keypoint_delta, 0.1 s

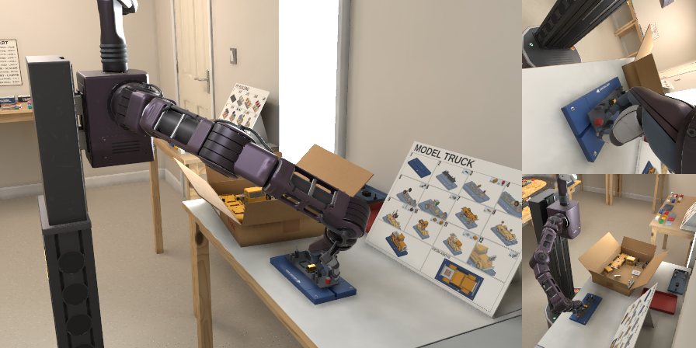R 141 526 1031, 27 94 22, -63 0 78, 10, tips 13 23 105, 13 55 106, 5 37 59, -8 34 53, -18 33 48. Base. Camera 575, 0 28 96, 100 1 0

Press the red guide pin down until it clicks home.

R500497500497500504503500497t500500500i500500500m500500502r500500502l501500501
